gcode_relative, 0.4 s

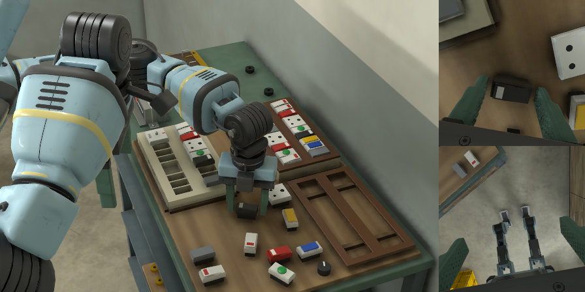R 428 -62 359, 0 0 -100, 0 -100 0, 110. L 609 217 41, 0 0 -100, 99 -11 0, 56. Base. Camera 628 -751 934, -6 79 -60, 100 6 -2

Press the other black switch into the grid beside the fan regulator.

T2 G91 G1 X0.2 Y0.1 Z-0.4 A0.0 B0.5 C0.0 S6.9
